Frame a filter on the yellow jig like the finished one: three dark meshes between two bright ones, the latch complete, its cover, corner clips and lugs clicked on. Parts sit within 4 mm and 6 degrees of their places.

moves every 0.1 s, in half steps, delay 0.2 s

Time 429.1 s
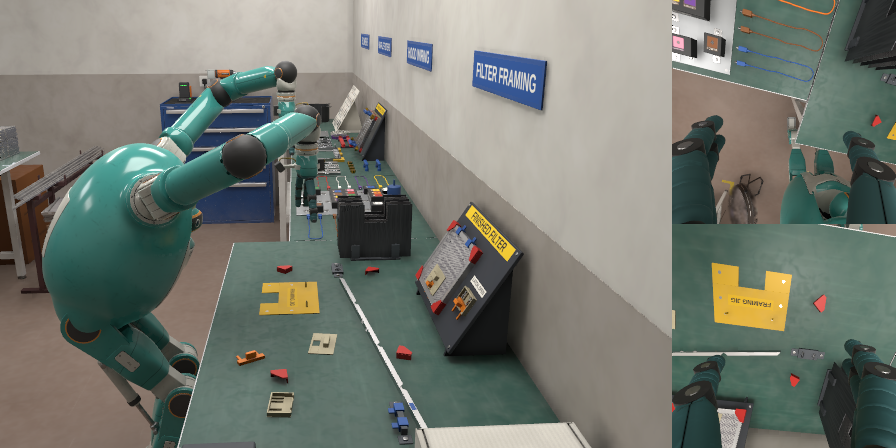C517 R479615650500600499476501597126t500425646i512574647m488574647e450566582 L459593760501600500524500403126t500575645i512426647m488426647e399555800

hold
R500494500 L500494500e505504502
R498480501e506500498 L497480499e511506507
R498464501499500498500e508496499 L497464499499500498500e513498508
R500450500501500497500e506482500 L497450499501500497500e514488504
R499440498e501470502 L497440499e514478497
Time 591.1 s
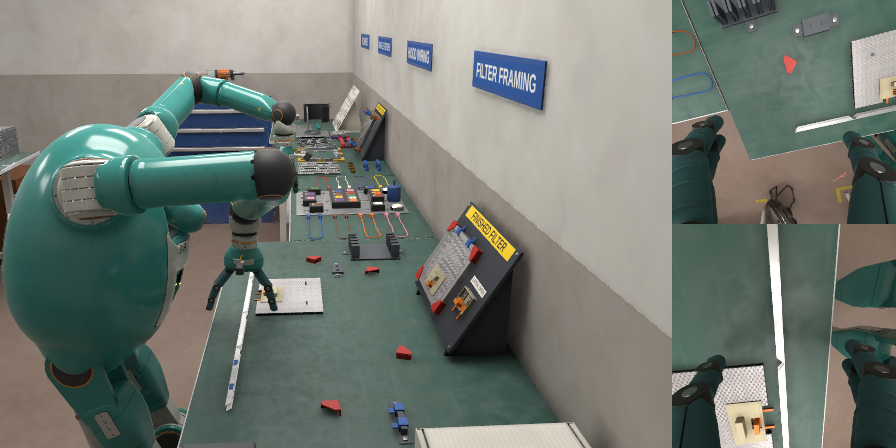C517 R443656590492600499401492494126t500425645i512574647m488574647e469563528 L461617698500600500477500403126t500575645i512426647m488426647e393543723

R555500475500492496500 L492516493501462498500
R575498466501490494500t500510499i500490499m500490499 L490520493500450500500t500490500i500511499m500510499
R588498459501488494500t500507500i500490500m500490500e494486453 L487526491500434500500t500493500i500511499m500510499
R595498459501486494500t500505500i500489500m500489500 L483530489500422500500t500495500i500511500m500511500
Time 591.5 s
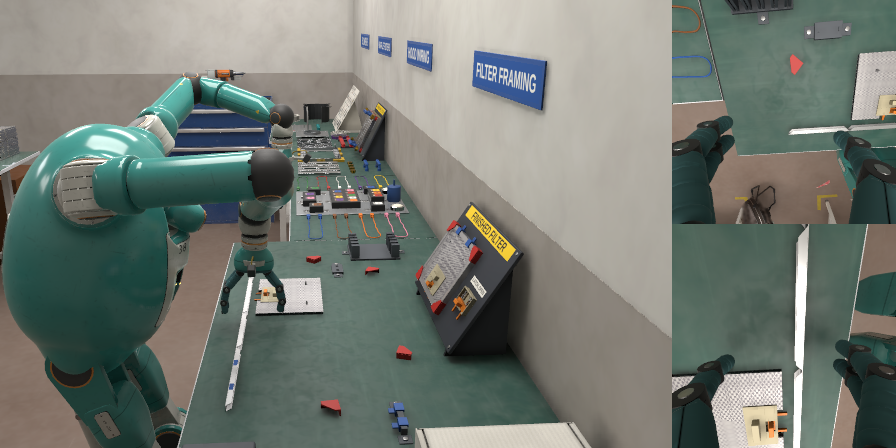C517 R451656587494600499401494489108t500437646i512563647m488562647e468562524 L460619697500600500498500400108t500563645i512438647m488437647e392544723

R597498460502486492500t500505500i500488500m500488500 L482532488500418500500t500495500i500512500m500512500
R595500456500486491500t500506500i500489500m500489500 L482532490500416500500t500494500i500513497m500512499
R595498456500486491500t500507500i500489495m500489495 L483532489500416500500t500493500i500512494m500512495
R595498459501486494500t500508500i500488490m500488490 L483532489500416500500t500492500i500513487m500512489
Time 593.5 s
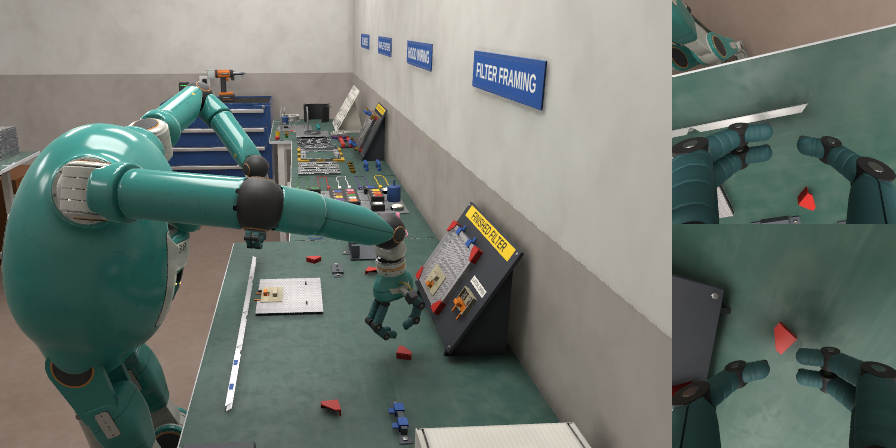C517 R531654552512599507413514452023t500478628i512518630m488518630e466571508 L442654684500600500509500600022t500521629i512482630m488481630e397551724

Ri500503501m500503501 L496506498500484500500
hold
L500500500
hold
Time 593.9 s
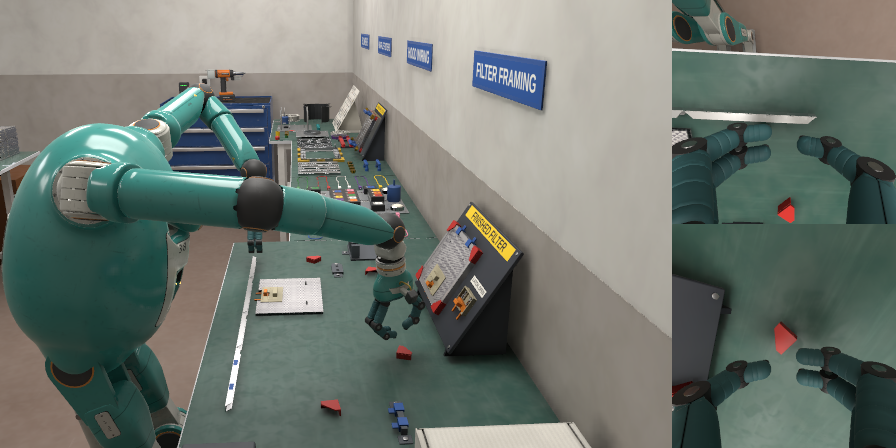C517 R531654552512599507413514452024t500479629i512520630m488520630e466571508 L441655684500600500494500600024t500521630i512480630m488480630e397552724

R500504500
R506514497
R511526492
R512536491
R511540492498500499500
R507536495
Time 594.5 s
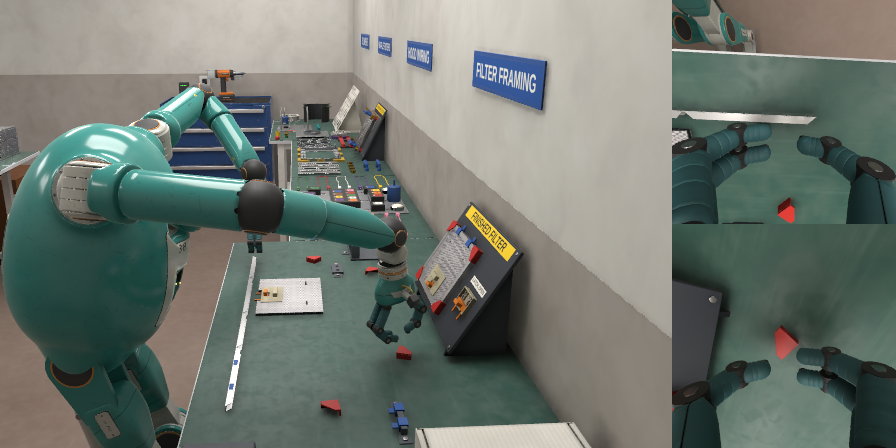C517 R532657551512599507413514453024t500479629i512520630m488520630e466574509 L441655684500600500494500600024t500521630i512480630m488480630e397552724

R501528498
R501514498
hold
hold
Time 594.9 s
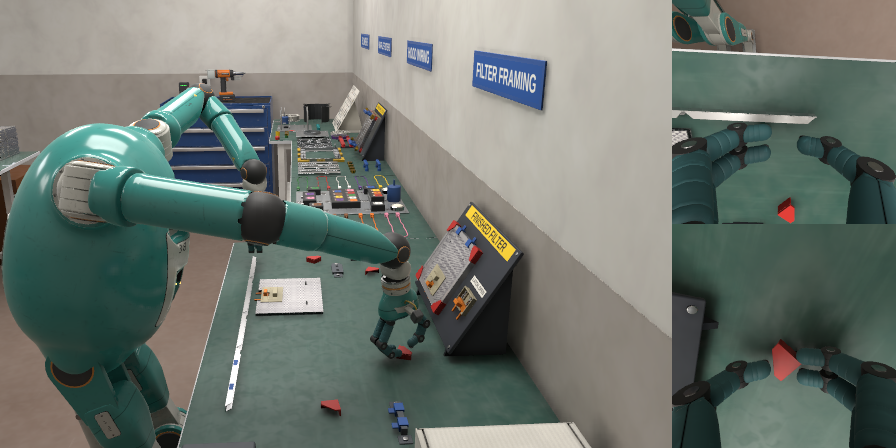C517 R533665550512599506413514452024t500479629i512520630m488520630e466579511 L441655684500600500494500600024t500521630i512480630m488480630e397552724

Rt500505500i500496500m500496500
Rt500506500i500495500m500495500
Ri500495500m500495500
Rt500504500i500495500m500495500
Rt500500499i500499499m500499499
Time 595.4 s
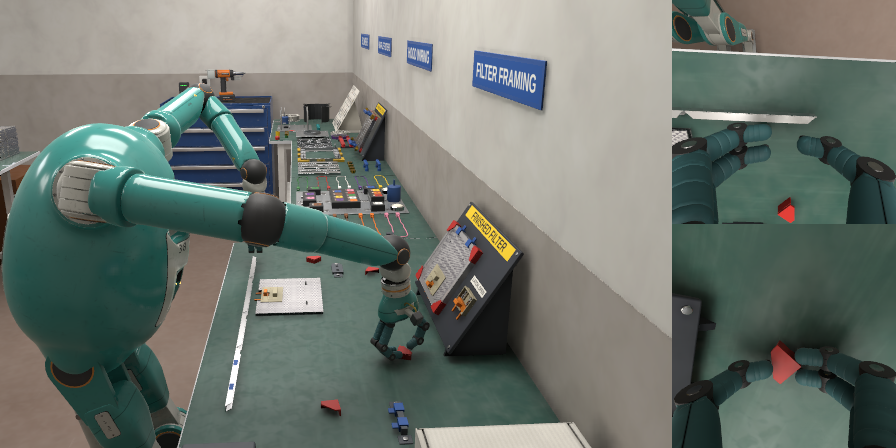C517 R533665550512599506413514452018t500482629i512517631m488517631e466579511 L441655684500600500494500600024t500521630i512480630m488480630e397552724

Rt500503497i500497498m500497498
Rt500506496i500496497m500496497
hold
Rt500507497i500495498m500495498
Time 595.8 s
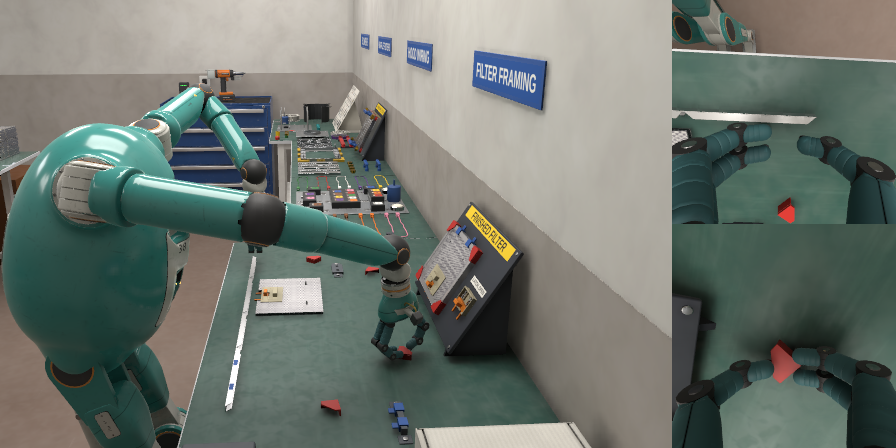C517 R533665550513599506413514452017t500482630i512516631m488516631e466579511 L441655684500600500494500600024t500521630i512480630m488480630e397552724

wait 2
R500488500t500505497i500496498m500496498
R499474497
R502464483
R504466463
R506476439
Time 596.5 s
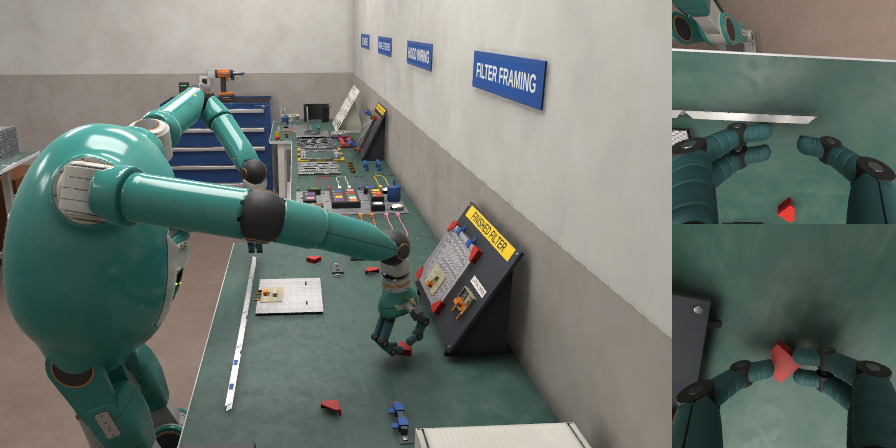C517 R533662549513599506413514452017t500482630i512516631m488516631e466577510 L441655684500600500494500600024t500521630i512480630m488480630e397552724

R507492424
R505506432
R505512453
R502522476t500506497i500495498m500495498
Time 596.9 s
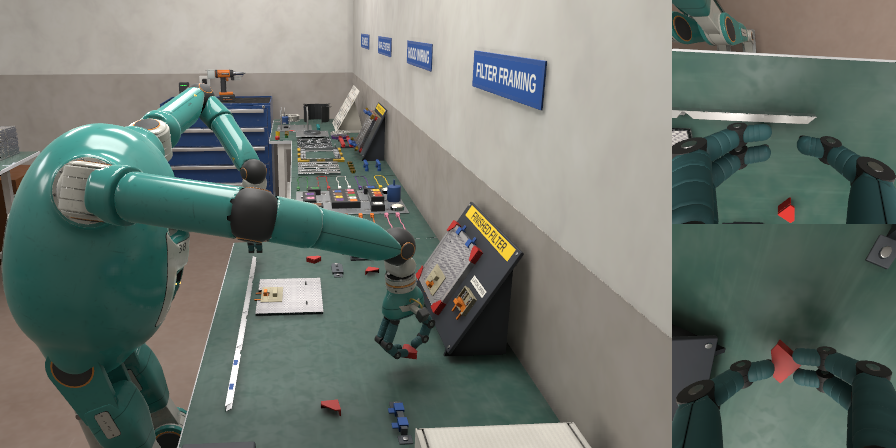C517 R535658536513599506413514452017t500482630i512516631m488516631e464575503 L441655684500600500494500600024t500521630i512480630m488480630e397552724

R500528491
R501528498
R500524500
R500514500
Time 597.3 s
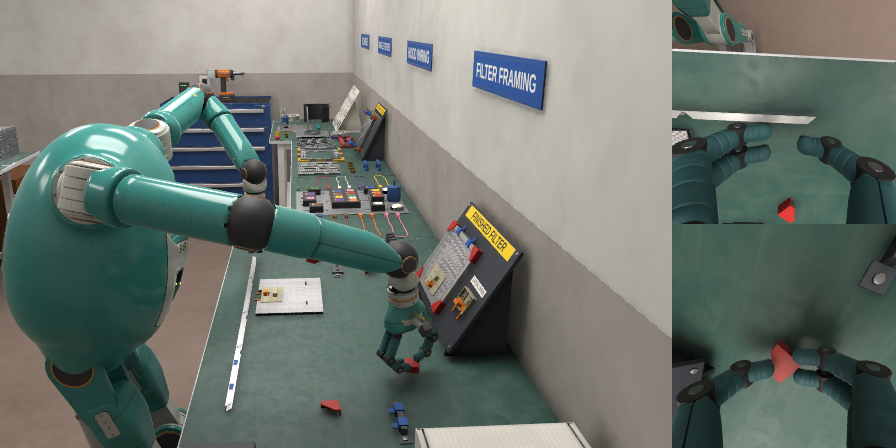C517 R535663531512599507413514452017t500482630i512516631m488516631e463577501 L441655684500600500494500600024t500521630i512480630m488480630e397552724

Rt500504497i500496498m500496498
Rt500502499i500499499m500499499
Rt500499500i500501500m500501500
Rt500498500i500503500m500503500
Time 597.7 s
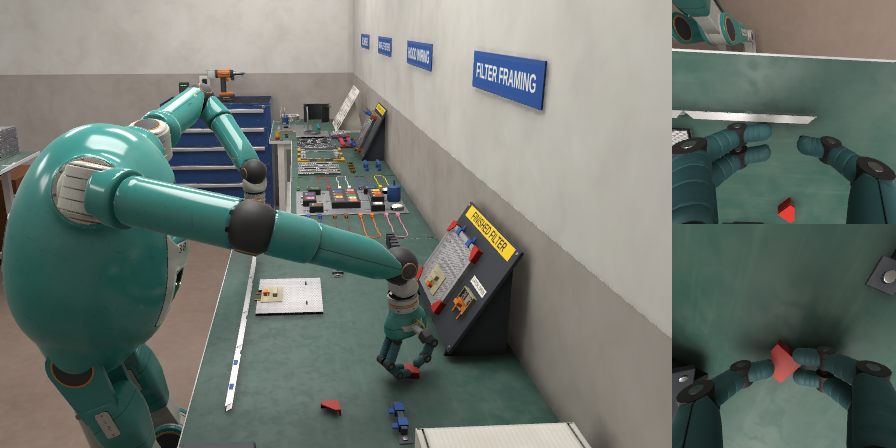C517 R535665531512599506413514452017t500482630i512516631m488516631e463579502 L441655684500600500494500600024t500521630i512480630m488480630e397552724

Rt500496500i500504500m500504500
Rt500497500
hold
hold
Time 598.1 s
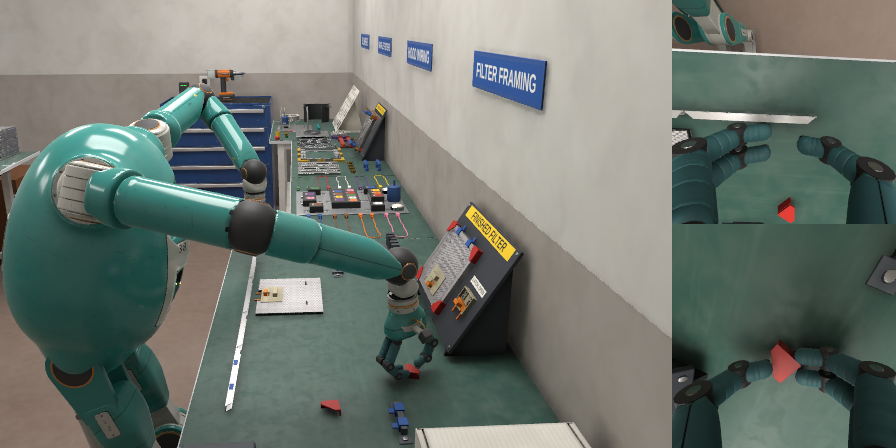C517 R535665531512599506413514452024t500479630i512520631m488520631e463580502 L441655684500600500494500600024t500521630i512480630m488480630e397552724

hold
R500492500
R500482500
R500468500
R500460500
R500464500
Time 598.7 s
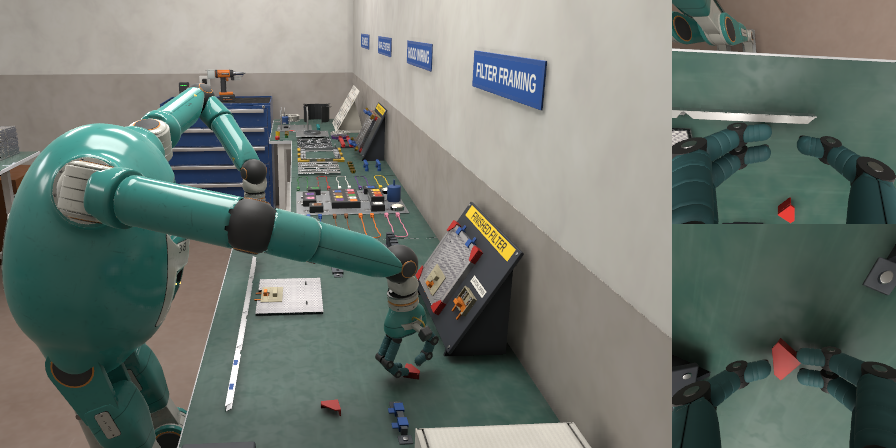C517 R535663531513599506413514452025t500479630i512520631m488520631e463578501 L441655684500600500494500600024t500521630i512480630m488480630e397552724

R500476500
R499488502
hold
hold
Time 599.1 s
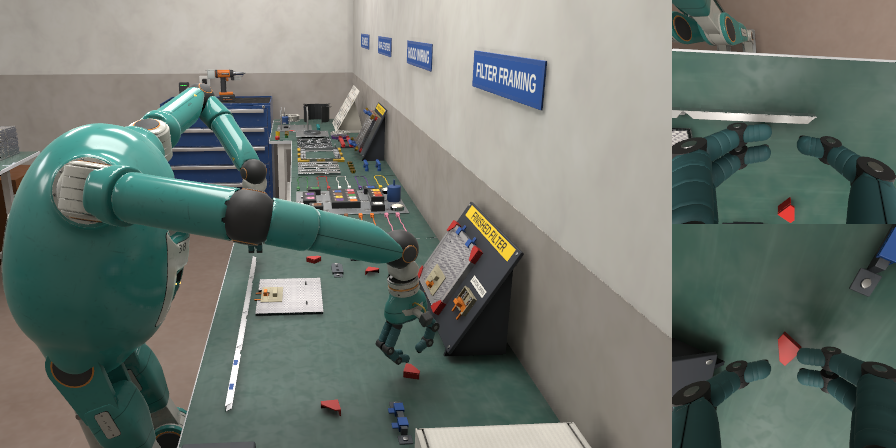C517 R535656531513599506413514452025t500479630i512520631m488520631e463574499 L441655684500600500494500600024t500521630i512480630m488480630e397552724

hold
Rt500498502i500502502m500502502
Rt500487511i500513511m500513511
Rt500470517i500533517m500533517
Rt500456514i500542514m500542514
Rt500463507i500537506m500537506
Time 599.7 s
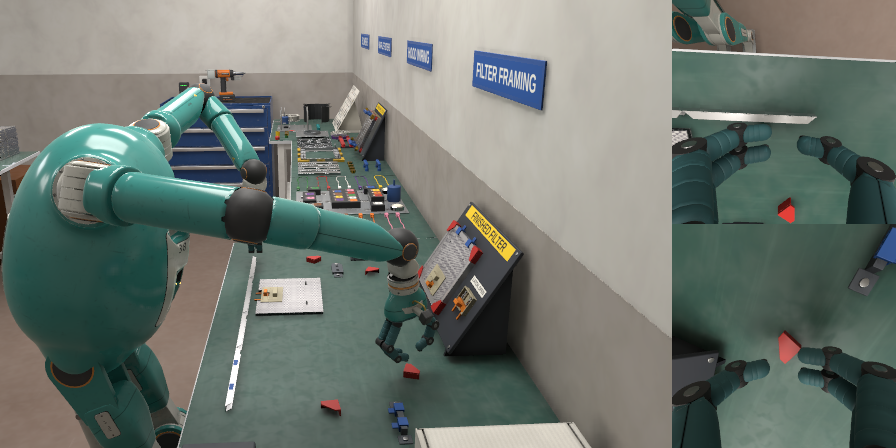C517 R535656531513599506413514452031t500475633i512523634m488523634e463574499 L441655684500600500494500600024t500521630i512480630m488480630e397552724

Rt500474499i500521500m500521500
Ri500513498m500513498
hold
hold
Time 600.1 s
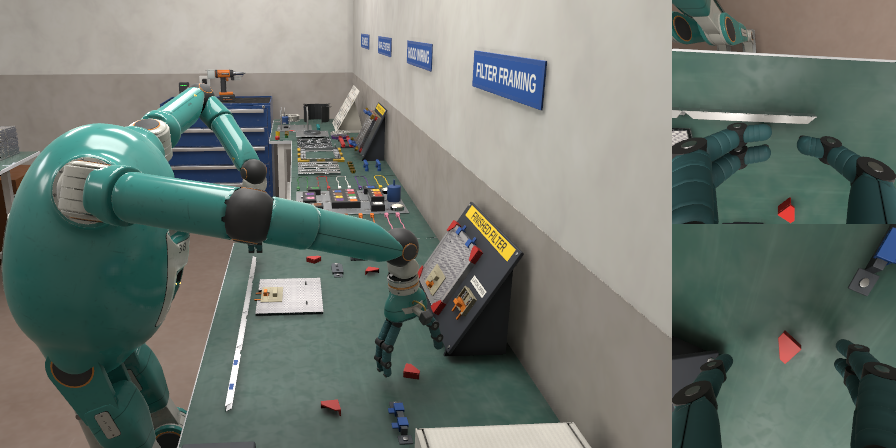C517 R535656531513599506413514452120t500430647i512567648m488567648e463574499 L441655684500600500494500600024t500521630i512480630m488480630e397552724

hold
R487500511t500511500i500492500m500492500
R473498524500502500500t500513500i500488500m500488500e497478489
R456496540500506500500t500512500i500489500m500489500
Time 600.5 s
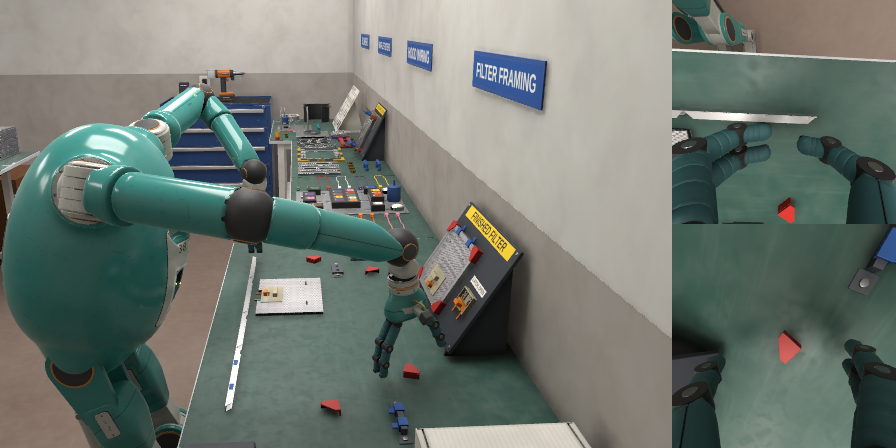C517 R535656531512599506413514452126t500425645i512574647m488574647e463574499 L441655684500600500494500600024t500521630i512480630m488480630e397552724

R440496556500510500500t500508499i500490499m500490499
R429496564500510500500t500506500i500489500m500489500
R422496569502510501500t500505500i500489500m500489500
R422496569501512503500t500505500i500488500m500488500
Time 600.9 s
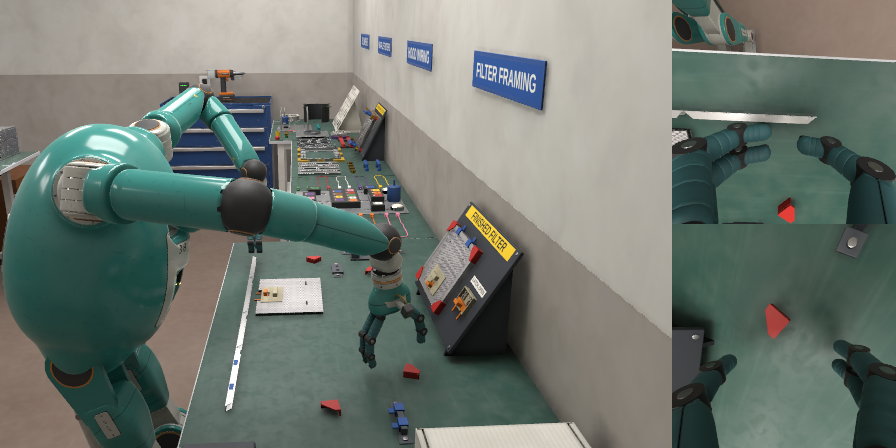C517 R526655539513599506411514456104t500439646i512560647m488560647e462568497 L441655684500600500494500600024t500521630i512480630m488480630e397552724

R421496571501512503500t500506500i500490500m500490500
R421496571502512501500t500507500i500496500m500496500
R422496569500512500500t500508500i500496500m500496500
R421496571499510502500t500503500i500499500m500499500
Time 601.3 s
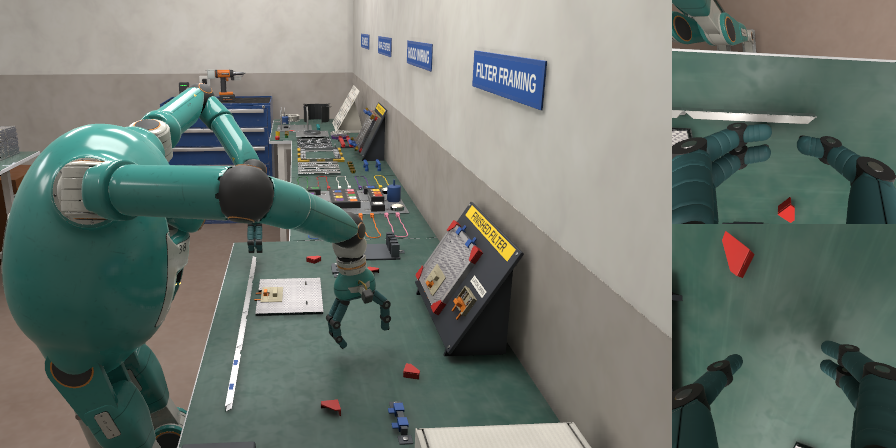C517 R509654554513599505408514463084t500446646i512547647m488547647e462563497 L441655684500600500494500600024t500521630i512480630m488480630e397552724

R421496571501510503500i500495500m500495500e514488542
R422496569502512501500t500501500i500499500m500499500e514488546
R421498571500512500500t500504500i500499500m500499500
R422498569499512502500t500503500i500498500m500499500
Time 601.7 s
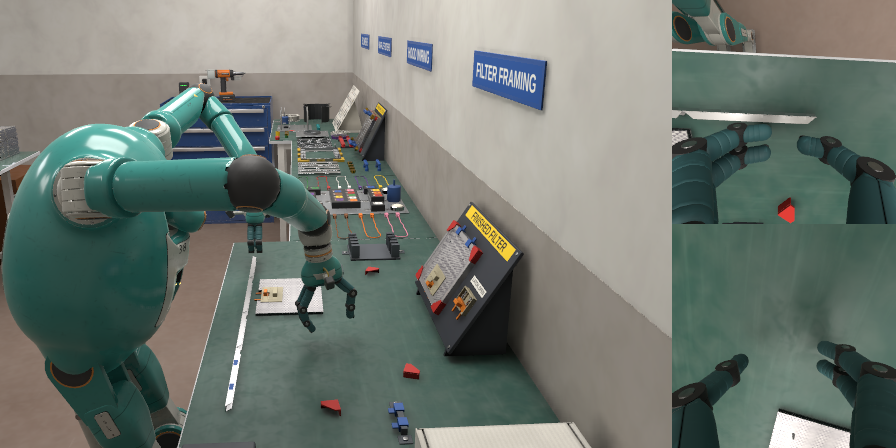C517 R492653569513599504405514471075t500451646i512544647m488544647e464561504 L441655684500600500494500600024t500521630i512480630m488480630e397552724

R422496569501512503500t500506500i500495500m500495500
R422496569502512501500t500501500i500499500m500499500
R421496571500512500500t500501500i500502500m500501500
R419496570500512500500m500503500e505502583
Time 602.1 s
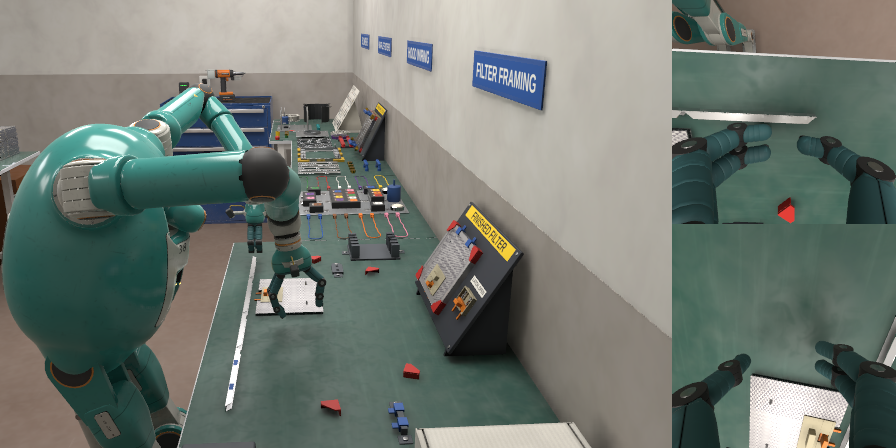C517 R475653584513599502403514479069t500455646i512541647m488542647e467560516 L441655684500600500494500600024t500521630i512480630m488480630e397552724

R422496569502510501500e500502584
R426496565502510501500
R432498558499510502500
R447498547499508502500
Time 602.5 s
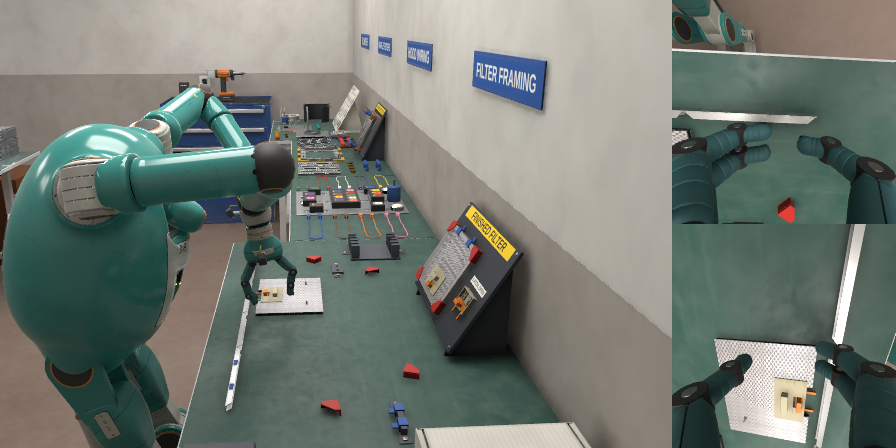C517 R457652599514599502402514488069t500456646i512542647m488542647e468561534 L441655684500600500494500600024t500521630i512480630m488480630e397552724

R465498531
R482498516502502501500
L500500500
hold
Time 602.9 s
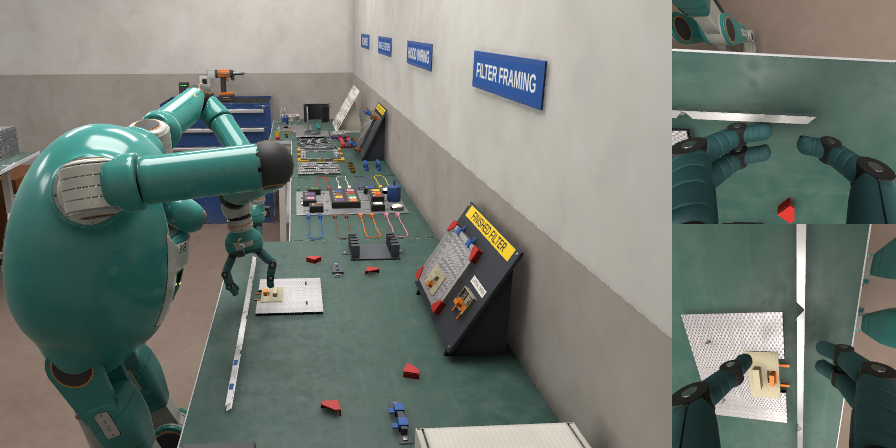C517 R446651609514599500401514493070t500456646i512543647m488543647e467563547 L441655684500600500494500600024t500521630i512480630m488480630e397552724

R500500500500500500500
R500502500
R506512497
R511522492
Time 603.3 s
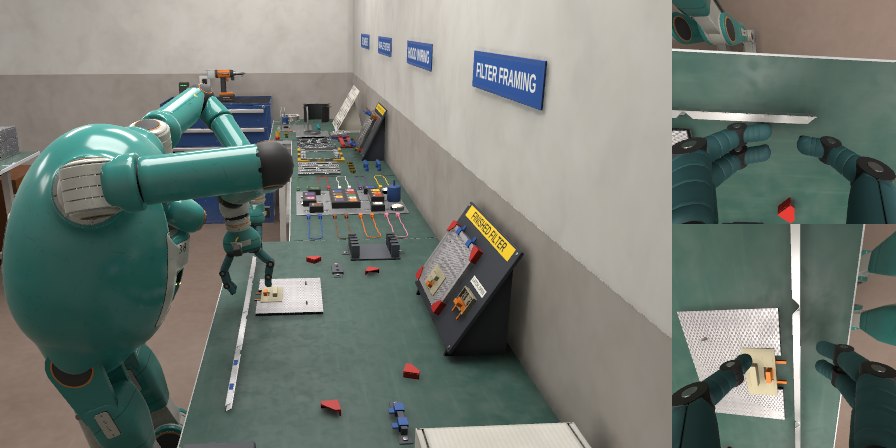C517 R445651610514599501401514494070t500456646i512543647m488543647e467563548 L441655684500600500494500600024t500521630i512480630m488480630e397552724

R514534487
R514540487501502498500
R511538492
R510526499
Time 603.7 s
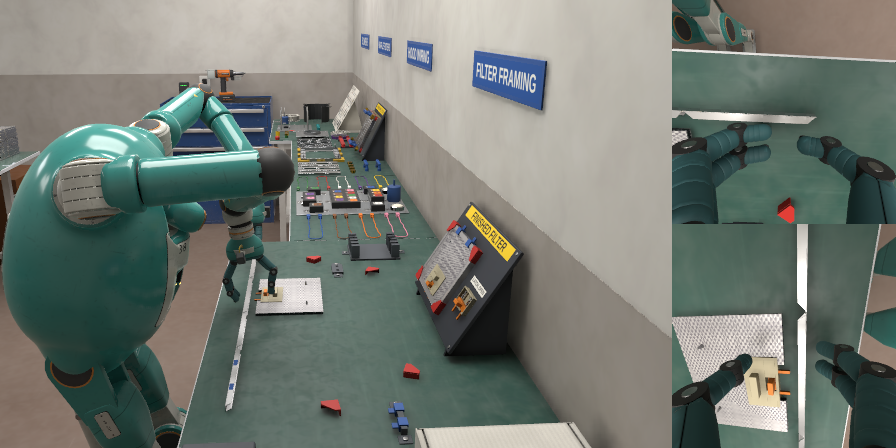C517 R447657608514599501401514494070t500456646i512543647m488543647e467566546 L441655684500600500494500600024t500521630i512480630m488480630e397552724

R512516500
R514506499
R517500498
R517500498e499492497
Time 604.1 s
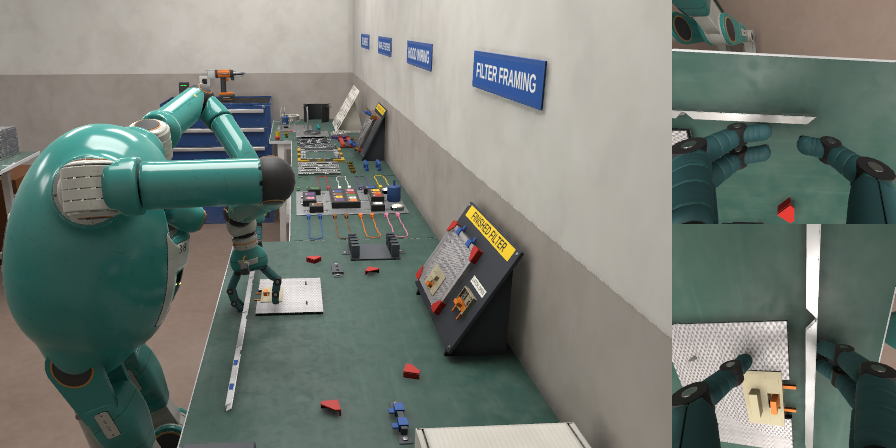C517 R450662607514599501401514494070t500456646i512543647m488543647e467570545 L441655684500600500494500600024t500521630i512480630m488480630e397552724

R510500499
R505500498i500499500
hold
hold
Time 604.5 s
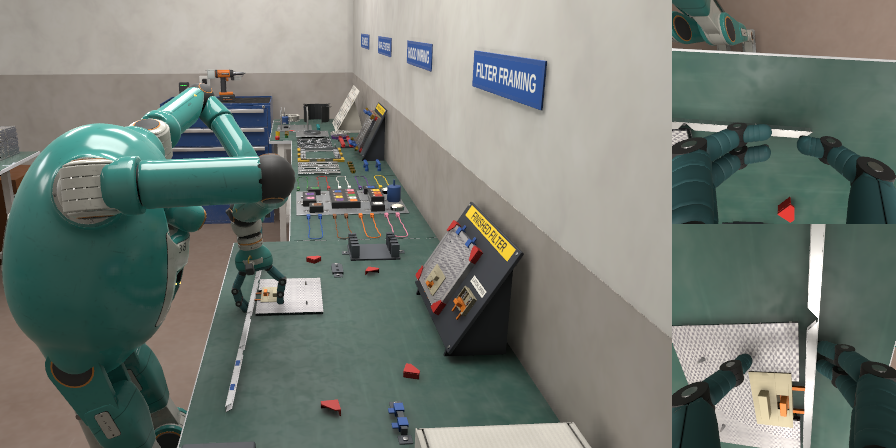C517 R452662607514599501401514495070t500456646i512544647m488543647e467569544 L441655684500600500494500600024t500521630i512480630m488480630e397552724

hold
R506500501
R511500501
R515500501
R515500501i500499500
R512500502
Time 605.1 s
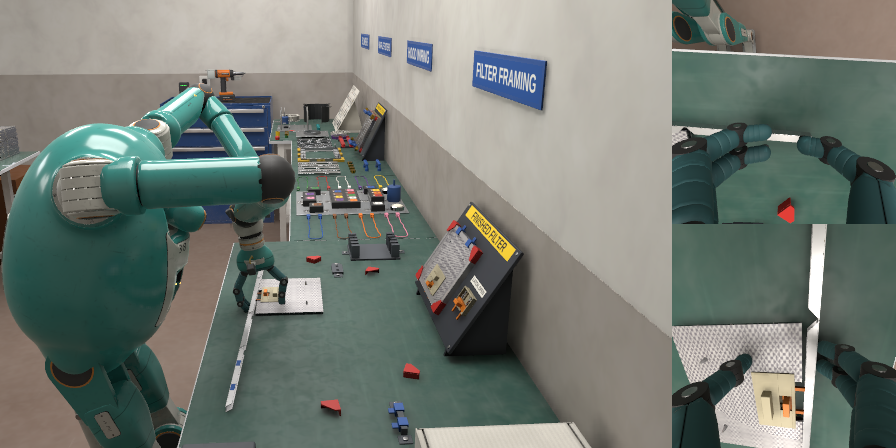C517 R454662607514599501401514495070t500456646i512543647m488543647e467569544 L441655684500600500494500600024t500521630i512480630m488480630e397552724

R511500501
hold
hold
hold
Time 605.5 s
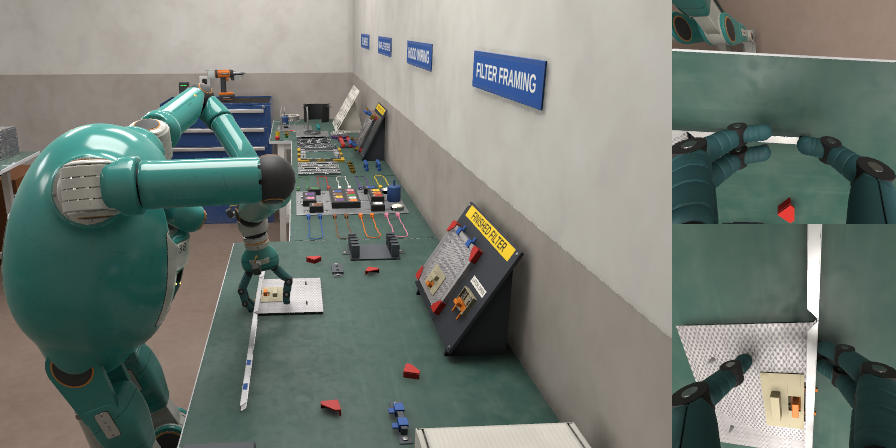C517 R456662607514599501401514495070t500456646i512543647m488543647e468569543 L441655684500600500494500600024t500521630i512480630m488480630e397552724

R496486498
R493472492
R496476461
R501490428498500499500
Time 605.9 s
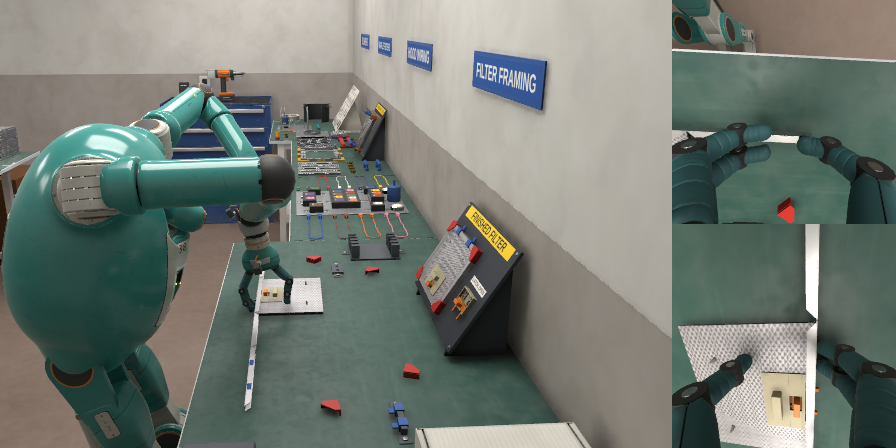C517 R456661607514599501401514495070t500456646i512543647m488543647e468568543 L441655684500600500494500600024t500521630i512480630m488480630e397552724

R502498403e504480418
R502498392499498497500e500478404
R505498387e491478395
R503500386e484482391
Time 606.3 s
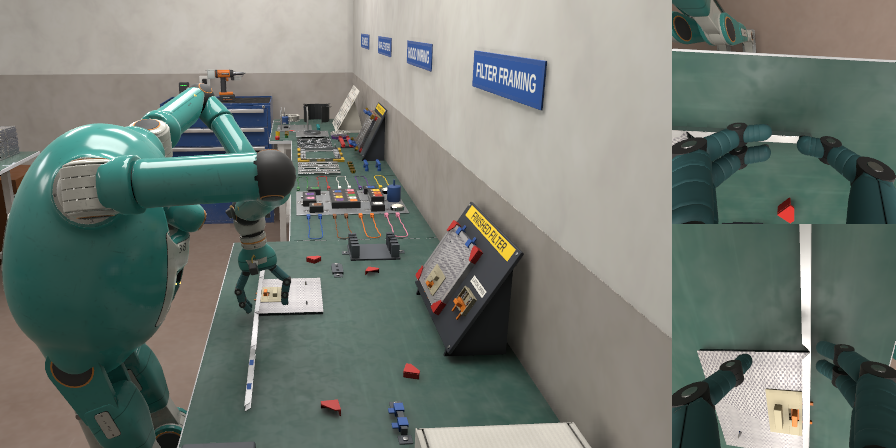C517 R456657594515599501401515494070t500456646i512543647m488543647e469564531 L441655684500600500494500600024t500521630i512480630m488480630e397552724

R505498387e475482391
R504500388498500499500e465484392 L498504499
R506498389499498497500e455480391 L494514499
R504500393e444480394 L487528500500502500500
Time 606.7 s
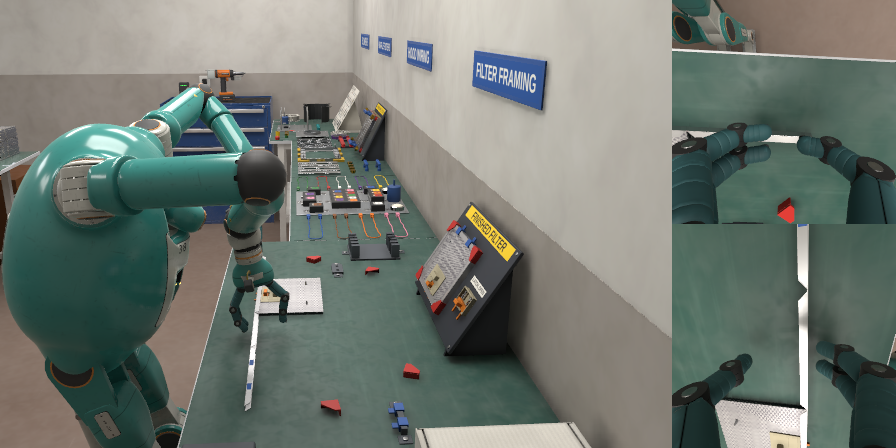C517 R457657569516599501401516494070t500456646i512543647m488543647e465560507 L441655684500600500494500600024t500521630i512480630m488480630e397552724

R502504403e443486408 L485540499
R505504421499500497500e449488427 L491540500500504500500
R508520452498498499500 L505536498502510501500
R517528482498496499500 L523522496500516500500
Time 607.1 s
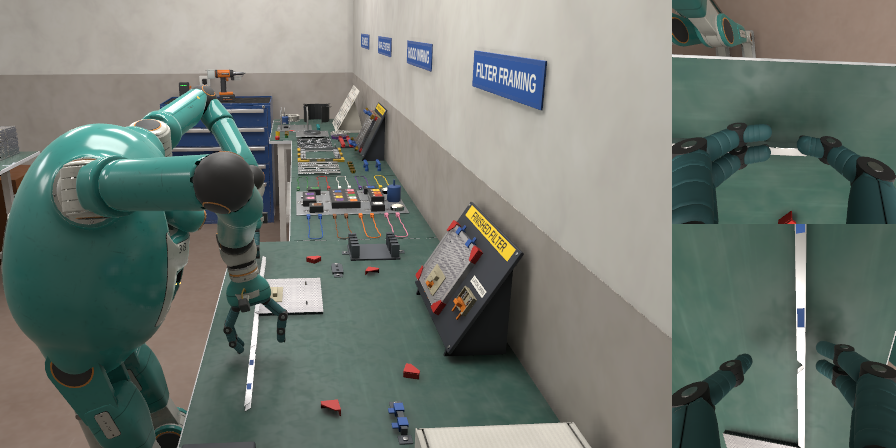C517 R458657546517599501402517493070t500456646i512543647m488543647e454556485 L439661684500600500495500600024t500521630i512480630m488480630e399553724

R534518500500492500500 L540508494500528500500
R548506508500486500500 L549502490500538500500
R563500518500474500500e515484526 L550500484500544500500m500500501
R572500528500464500500e521482537 L545500481500546500500
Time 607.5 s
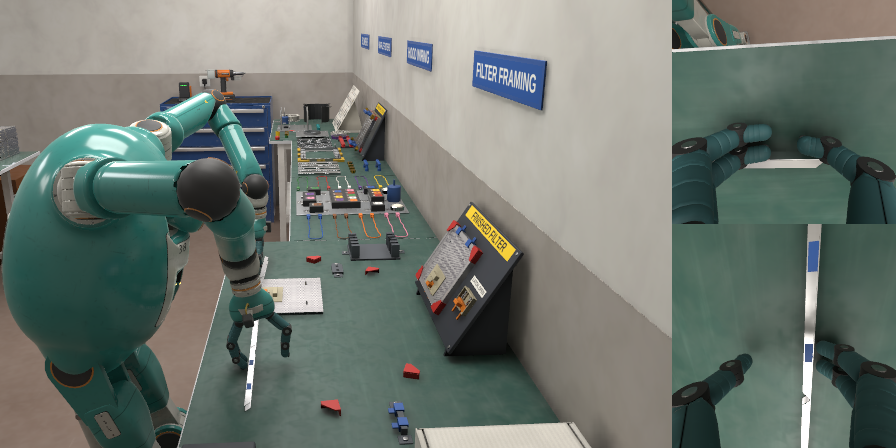C517 R461661540517598502402517489070t500456646i512543647m488543647e451558480 L443666683500600500508500600024t500521630i512480630m488480630e407556723

R579498539501456498500e527486547 L542500477498546499500
R580500546500452500500 L538500475498546499500
R581500556498450499500 L533500473500546500500
R579498564499450497500 L530500471500546500500
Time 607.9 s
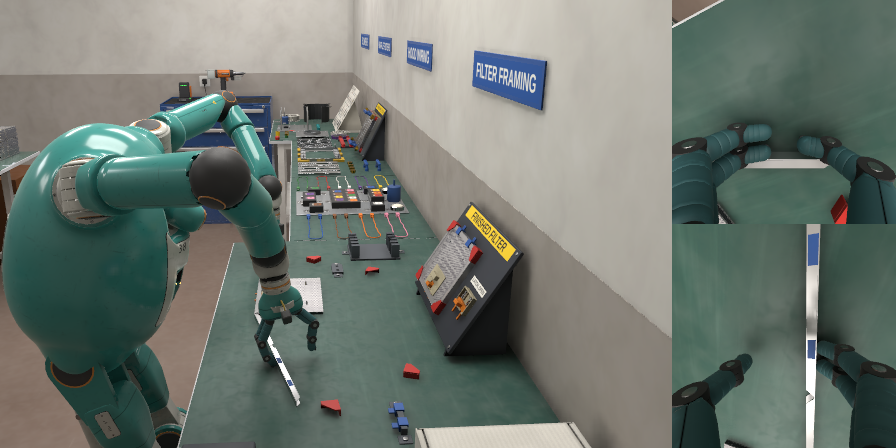C517 R476661546516598506408517466070t500456646i512543647m488543647e455554488 L453666679500600500541500591024t500521630i512480630m488480631e416557719

R569500570501450498500 L526500469500546500500
R562498575501450498500 L523500467500546500500
R555500580500450500500 L518500467500546500500
R547500585500450500500 L515500467500546500500
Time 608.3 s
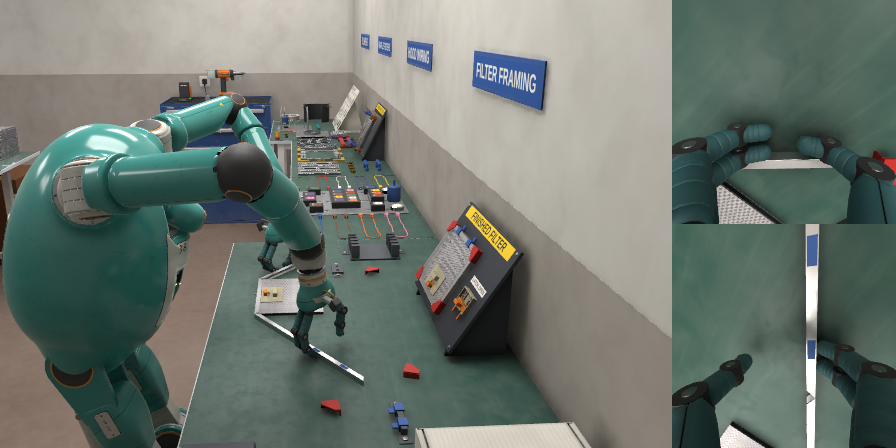C517 R493661559513599511426517435070t500456646i512543647m488543647e462556500 L459666673500600500570500572024t500521630i512480630m488480631e423558715

R538500589501450498500 L514500466498546499500m500500499
R532500592499452497500 L509500466498544499500
R524500595499450497500 L503500470500542500500
R514500592501452498500 L501500473500538500500e521496482
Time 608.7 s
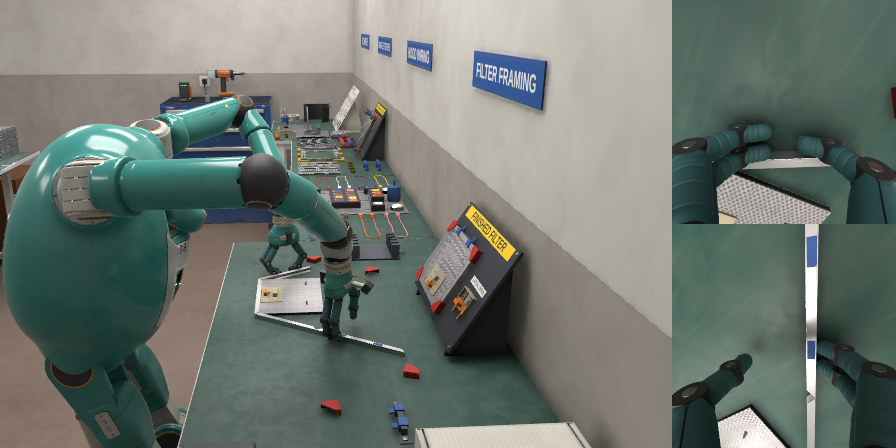C517 R503661578508599515455517413070t500456646i512543647m488543647e467564514 L463666666500600500590500544024t500521630i512480630m488480631e429559711

R506500585500456500500 L501500478500530500500
R499500577500460500500 L499500481500524500500m500500501
R496500571501456498500 L499500486500518500500
R492502561499452497500 L496500491499512502500m500499501
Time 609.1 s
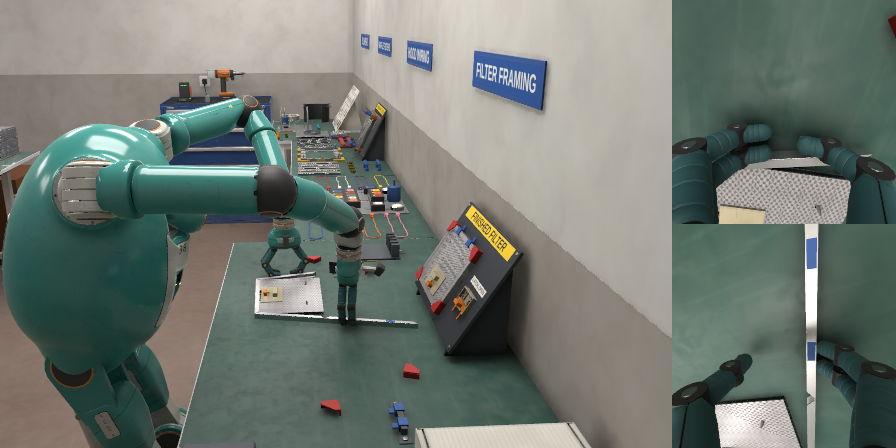C517 R506661597502599517488517402070t500456646i512543647m488543647e469572531 L464666660500600501599500517024t500521630i512480630m488481630e434559707

R490500552498444499500 L485500499499506502500
R490500540500438500500 L470500504500500500500
R485500535500434500500 L453500506501484498500
R481500535501434498500 L441500504500466500500
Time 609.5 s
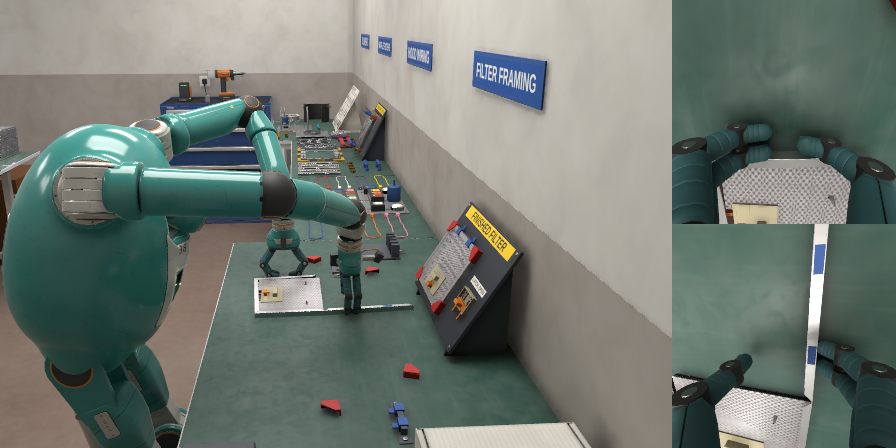C517 R505661611496599516523517404070t500456646i512543647m488543647e468577544 L462666658500600500600500507024t500521630i512480630m488480631e434559707

R474500536501436498500 L438500505500450500500e472502521
R468502533500436500500 L442500507500440500500e471506520
R462500532500434500500 L455500507500428500500e473506520
R458502527498436499500 L467500507502418501500
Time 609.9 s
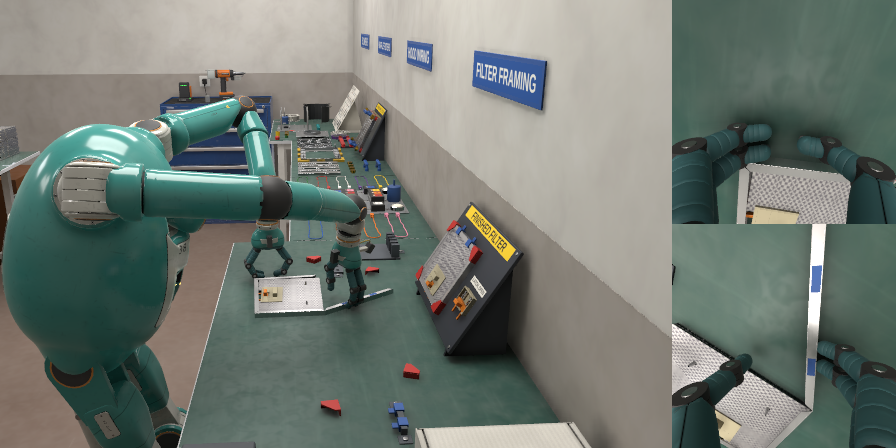C517 R500661619489599513565517426070t500456646i512544647m488543647e465581553 L451666659500600500596500529024t500521630i512480630m488480631e429559711

R455502524498436499500 L474500502502414501500
R454498518500438500500 L475500491500414500500
R456500510500448500500 L478500481500416500500e499516502
R465500506500458500500i500498500 L480500473500420500500e510516494
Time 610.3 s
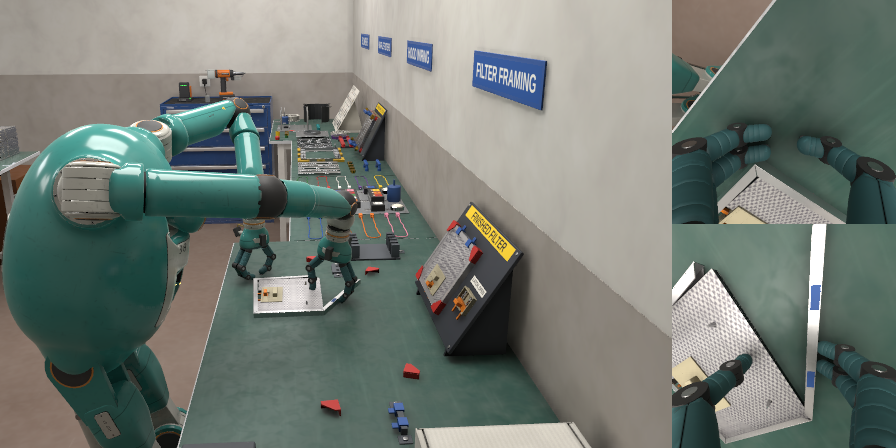C517 R492661624484599506592517465070t500456646i512544647m488543647e462582561 L443666660500600501564499577024t500521630i512480630m488480631e424561715

R473500504500470500500 L489500474500434500500
R477502501500478500500 L497502476500450500500e504538502
R484500500500484500500 L506500481500464500500e481566515
R487500500499488502500 L510500485500476500500e469582520
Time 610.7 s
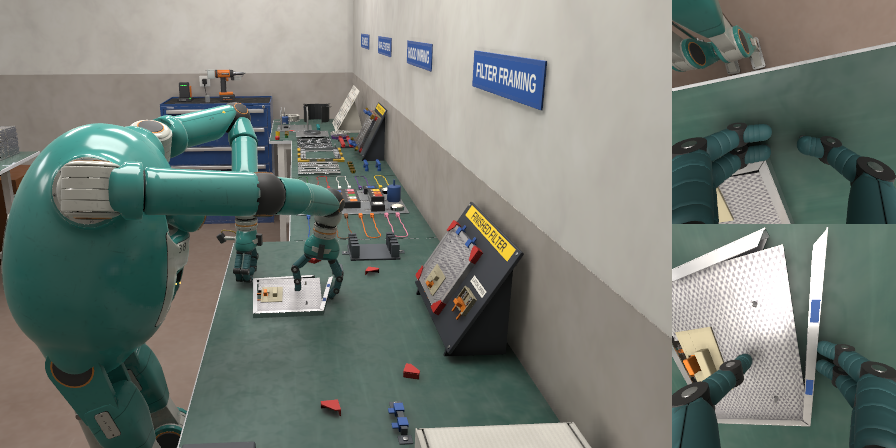C517 R483661626483599501598517496070t500456646i512543647m488543647e461582562 L439666655500600500513500599024t500521630i512480630m488480631e425565715

L515500494500488500500e478554511
L514502496500496500500m500500499
L511498497
hold
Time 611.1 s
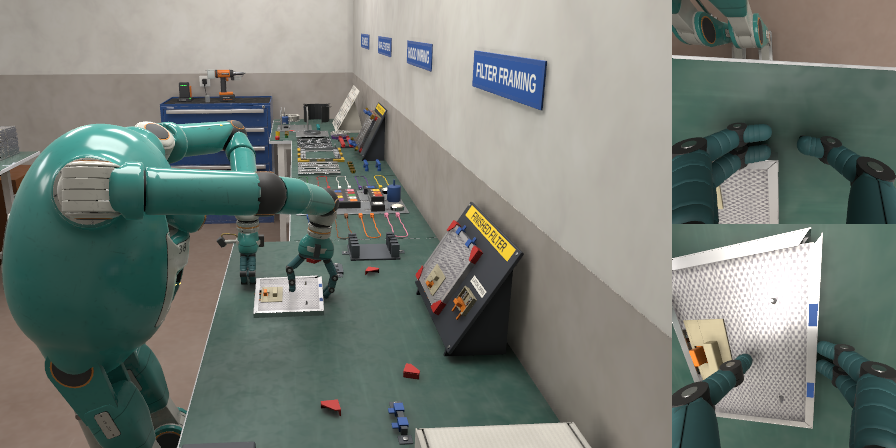C517 R481661626483598499598517506070t500456646i512543647m488543647e462581562 L440666652500600500494499600024t500521630i512480630m488480631e421579718

hold
hold
R507494499 L494492499
R513484498 L489484499m500500501
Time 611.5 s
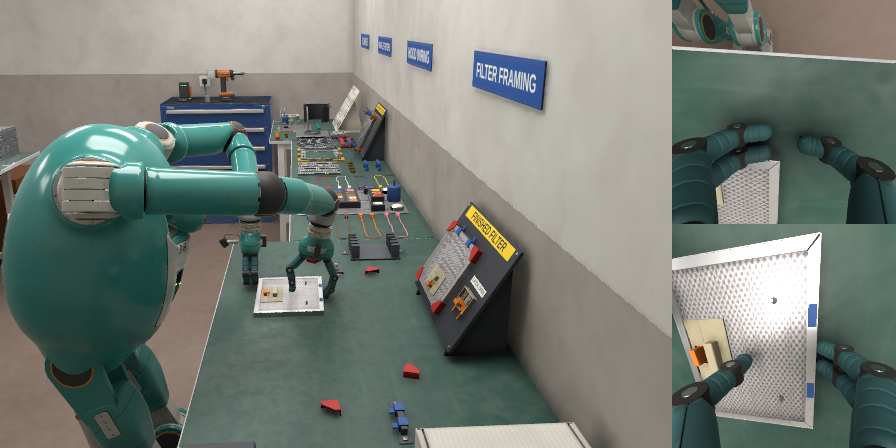C517 R481661626483598499598517505070t500456646i512543647m488543647e462581562 L442666652500600500493500600024t500521630i512480630m488480630e421579717

R510468490i500501500 L502468501500502500500
R506460481501504498500i500501500 L516458504500506500500
R504472475501526498500e518468459 L531468506502526501500
R505490471500550500500e517476452 L540488506502550501500
